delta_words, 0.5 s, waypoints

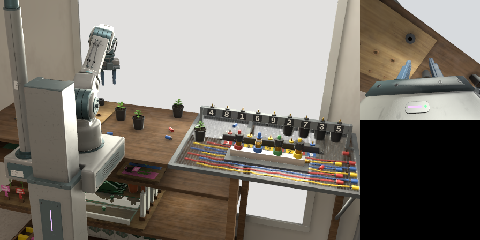R -341 815 2314, 1 100 -2, 93 0 37, 47. Base. Camera 962, 1 40 92, 100 -3 0

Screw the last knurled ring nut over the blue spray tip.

R left 46 down 73 away 34 tipaway 1 ccw 3 B500500500
